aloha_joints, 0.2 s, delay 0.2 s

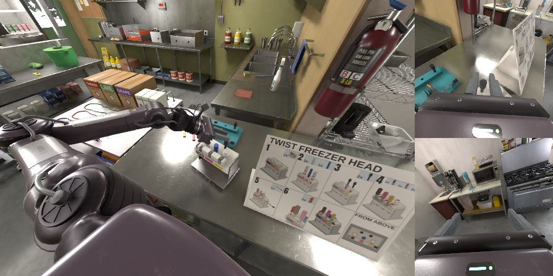R joints 159 7 52 133 77 -14 -14, 110 -655 450, 49 -83 -26, -87 -43 -24, 110. L joints 105 103 -111 127 -28 12 -105, 485 268 220, 65 -59 -48, -67 -74 0, 23. Torso joints 788. Base. Head 40 44. Camera 115 54 613, 55 47 -69, 65 -76 0
[1.828, 1.795, -1.940, 2.211, -0.483, 0.216, -1.827, 0.21, 2.778, 0.126, 0.914, 2.322, 1.348, -0.252, -0.236, 1.00, 0.788, 0.000, 0.000, 0.000, 0.702, 0.765]

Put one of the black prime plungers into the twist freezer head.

[1.885, 1.657, -1.774, 2.221, -0.863, 0.107, -1.597, 0.21, 2.778, 0.126, 0.913, 2.322, 1.348, -0.251, -0.236, 1.00, 0.788, 0.000, 0.000, 0.000, 0.700, 0.765]
